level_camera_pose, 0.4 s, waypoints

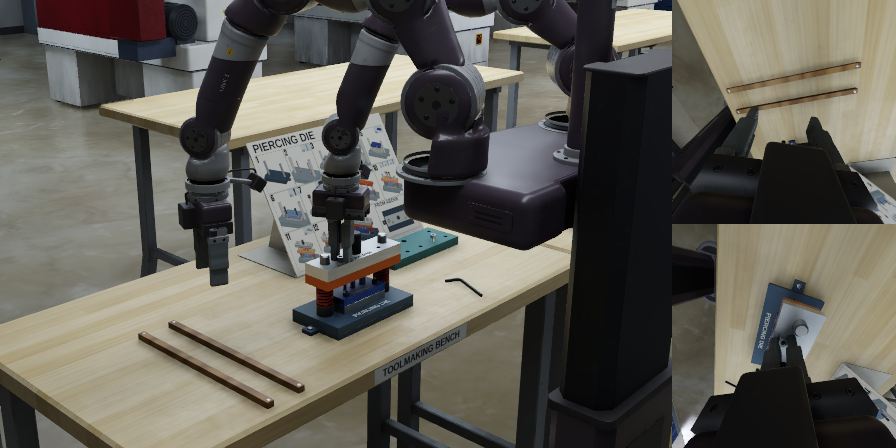R 8 596 1546, 0 100 0, -96 0 28, 12. L -203 552 1361, -1 100 1, -41 -1 91, 70. Base. Camera 736, 0 33 94, 100 0 0
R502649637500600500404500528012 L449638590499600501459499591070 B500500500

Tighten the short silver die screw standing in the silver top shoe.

R503649635501600500469500595000
